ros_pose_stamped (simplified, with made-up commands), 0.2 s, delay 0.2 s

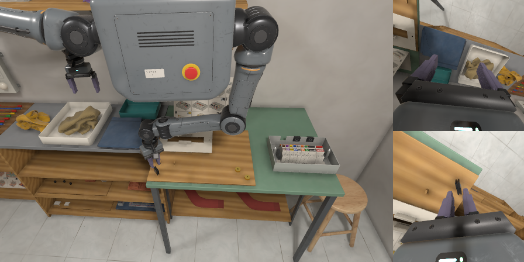R 117 140 76, 1 0 -100, -54 84 -1, 24. L 310 436 378, 0 0 -100, 0 100 0, 94. Base. Camera -668 -64 926, 77 0 -64, -2 -100 -3
right_pose: {position: {x: 0.1165, y: 0.1402, z: 0.0764}, orientation: {x: -0.281, y: 0.960, z: -0.003, w: 0.004}}
right_gripper: {position: 0.0236}
left_pose: {position: {x: 0.3098, y: 0.4357, z: 0.3776}, orientation: {x: 0.000, y: -1.000, z: 0.000, w: 0.000}}
left_gripper: {position: 0.0940}
base: {forward: 0.0000, left: 0.0000, turn_left: 0.000}

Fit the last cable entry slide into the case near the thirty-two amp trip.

right_pose: {position: {x: 0.1146, y: 0.1392, z: 0.0368}, orientation: {x: -0.285, y: 0.959, z: 0.001, w: -0.001}}
left_pose: {position: {x: 0.3099, y: 0.4358, z: 0.3777}, orientation: {x: 0.000, y: -1.000, z: 0.000, w: 0.000}}
